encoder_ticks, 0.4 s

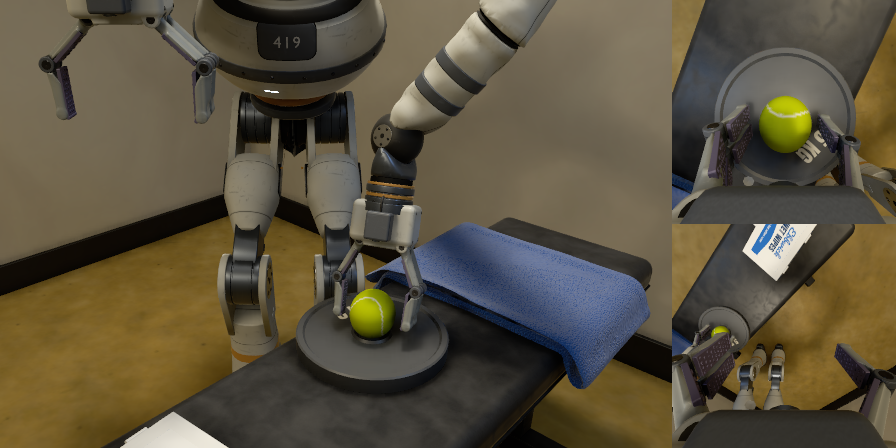R joints 152 23 54 89 -58 -72 51, 481 -128 787, 0 0 -100, 0 -100 0, 120. L joints 121 20 31 116 -153 -42 113, 376 122 498, 32 -12 -94, -37 -93 0, 83. Torso joints 326. Camera 1069 48 938, -91 3 -41, 3 100 1
3777,2315,2664,3061,1389,1227,2626,120,3424,2271,2398,3363,306,1566,3331,83,326

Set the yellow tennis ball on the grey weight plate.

3777,2315,2664,3062,1389,1227,2626,120,3435,2275,2398,3379,308,1560,3331,92,326
